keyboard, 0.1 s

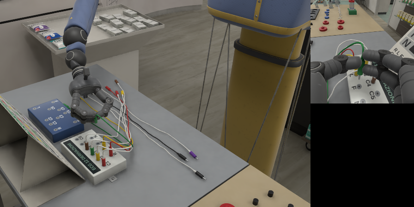R -173 682 963, 37 39 -84, -92 1 -40, 0, tips 0 -13 159, 15 10 160, -15 11 160. Base. Camera 836, 2 54 84, 100 -3 0

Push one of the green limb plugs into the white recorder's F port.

> f11 w1 k4 e2 l2 x1
